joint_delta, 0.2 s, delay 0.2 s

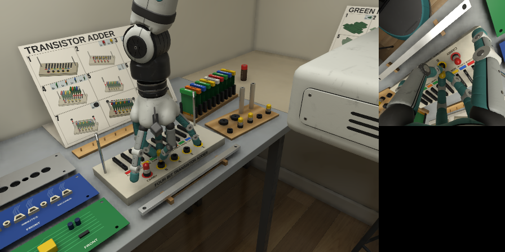R joints -24 43 116 0 21 23, 470 185 65, 0 0 -100, 100 1 0, 9, tips 0 -11 146, 91 -30 144, 8 11 146, -8 11 147, -90 -29 145. Torso joints 783. Base. Camera 29 490 441, 64 -58 -50, -69 -72 -4

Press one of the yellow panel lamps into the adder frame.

R500515495500489500491t500519488i499501500m489485488r512484487l500500500 B500500500
